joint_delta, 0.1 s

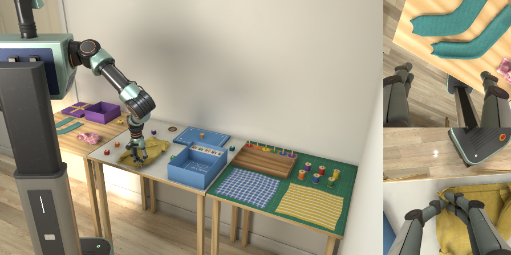R joints -50 43 113 28 -61 -39, 150 -404 836, -3 -5 -100, 52 85 -6, 0, tips 0 -9 146, 12 3 146, -12 4 147. L joints 24 0 77 0 -101 90, 544 237 946, 0 0 -100, 0 -100 0, 126, tips 0 75 145, 12 -74 147, -12 -74 147. Torso joints 881. Base. Camera -1449 -622 1819, 90 -3 -44, -3 -100 0

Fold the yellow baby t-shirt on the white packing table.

R499484506484486531500t500525486i500483491m500481490 B500500500
